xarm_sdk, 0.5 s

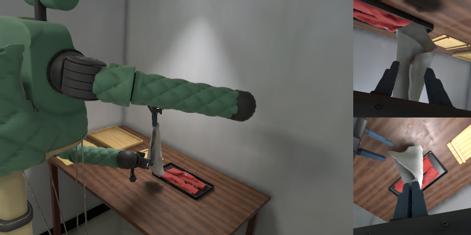R 574 -85 376, 10 0 -100, 49 87 5, 3. L 504 -120 192, 85 24 -47, -27 96 1, 44. Base. Camera -443 -1088 957, 71 60 -35, 67 -74 9
right.set_servo_cartesian([574.3, -84.6, 375.6, 177.3, 5.0, 150.5])
right.set_gripper_position(21)
left.set_servo_cartesian([504.2, -120.4, 191.9, 179.4, 61.9, -164.7])
left.set_gripper_position(338)
base.move(0.0, 0.0, 0.0)

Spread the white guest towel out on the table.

right.set_servo_cartesian([574.7, -84.3, 375.6, 177.3, 5.0, 150.4])
right.set_gripper_position(0)
left.set_servo_cartesian([524.6, -113.1, 186.6, 179.3, 62.1, -164.0])
base.move(0.0, -0.1, 0.0)
